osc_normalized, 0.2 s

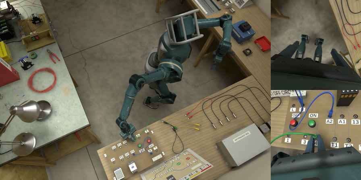R -43 -754 67, 51 -26 -82, -47 -88 -2, 11. L 352 -14 249, 0 0 -100, 0 -100 0, 110. Base. Camera 37 -969 1532, -13 37 -92, 94 34 1

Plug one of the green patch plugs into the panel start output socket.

[0.000, 0.000, 0.000, 0.000, 0.000, 0.000, 1.00, 0.000, 0.000, 0.000, 0.000, 0.000, 0.000, -1.00, 0.000, 0.000, 0.000]
